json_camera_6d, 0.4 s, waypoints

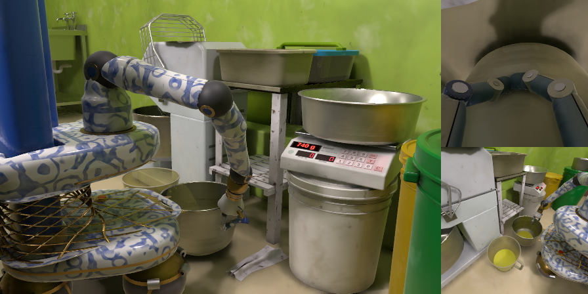R 15 282 1353, -20 80 57, -98 -17 -12, 1, tips 0 -10 143, 9 -3 142, -6 3 146. Camera 769, 1 -96 -26
{"arm": {"position": [0.015, 0.282, 1.353], "rotation": [-0.001, 0.582, -0.813, -0.979, -0.167, -0.118], "gripper": 0.001, "thumb": [0.000, -0.010, 0.143], "index": [0.009, -0.003, 0.142], "middle": [-0.006, 0.003, 0.146]}}

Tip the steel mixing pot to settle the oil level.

{"arm": {"position": [0.041, 0.272, 1.377], "rotation": [-0.006, 0.589, -0.808, -0.977, -0.177, -0.121], "gripper": 0.011, "thumb": [0.000, 0.003, 0.135], "index": [-0.014, -0.006, 0.126], "middle": [0.018, -0.010, 0.127]}}
